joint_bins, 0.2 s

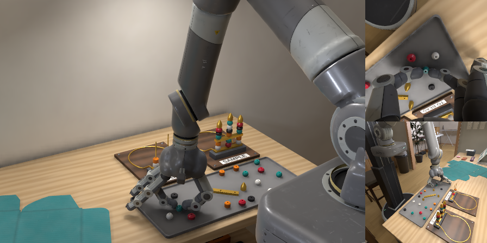R joints 1 50 -5 111 14 21 -70, 555 -30 15, 4 3 -100, 73 68 5, 10, tips 0 -18 158, 30 117 164, 0 15 160, -30 119 162. Torso joints 845. Camera -307 724 782, 68 -60 -42, -65 -76 3

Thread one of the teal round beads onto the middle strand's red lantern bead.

124 124 124 130 133 131 122 12 128 128 128 128 128 128 128 128 128 128 128 128 128
